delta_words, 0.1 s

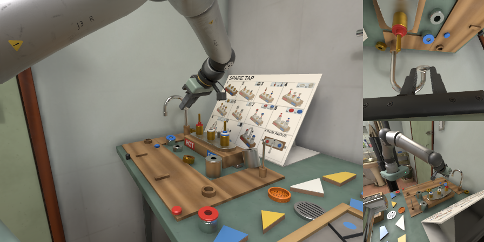R 10 119 759, -52 71 48, -69 -1 -72, 25. Base. Camera 285, -1 23 97, 100 4 0

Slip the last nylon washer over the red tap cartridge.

R right 39 down 9 away 2 ccw 4 close 9 B500500500
